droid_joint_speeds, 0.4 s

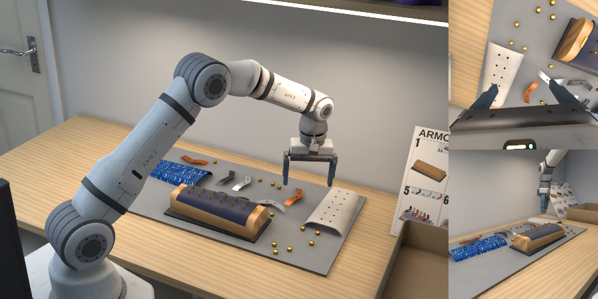R joints 17 43 76 1 62 -53, 675 -187 121, 0 2 -100, -58 81 1, 110. Torso joints 449. Camera -480 -769 896, 70 53 -47, 61 -80 1

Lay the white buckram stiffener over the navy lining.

[0.11, 0.59, -0.86, -0.03, 0.29, 0.83, 0.00, 0.000]
